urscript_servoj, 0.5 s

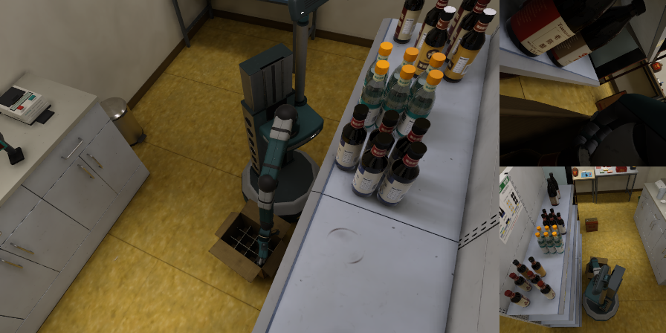R joints 52 107 67 -46 -25, 401 -433 251, -2 -39 -92, 83 -51 20, 26, tips 16 28 124, 21 67 125, 5 71 124. Torso joints 424. Base. Camera 900 -599 2104, -49 21 -85, 53 84 -10
servoj([0.9026, 1.8658, 1.1655, -0.7957, -0.4359])
rq_move(186)
set_thumb([0.016, 0.028, 0.124])
set_index([0.021, 0.067, 0.125])
set_middle([0.005, 0.071, 0.124])
set_torso([0.424])
set_base([0.000, 0.000, 0.0000])

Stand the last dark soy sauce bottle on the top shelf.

servoj([0.9042, 1.7812, 1.2726, -0.8200, -0.4360])
rq_move(226)
set_thumb([0.018, 0.057, 0.113])
set_index([0.020, 0.047, 0.118])
set_middle([0.004, 0.062, 0.122])
set_base([0.000, 0.000, 0.0001])
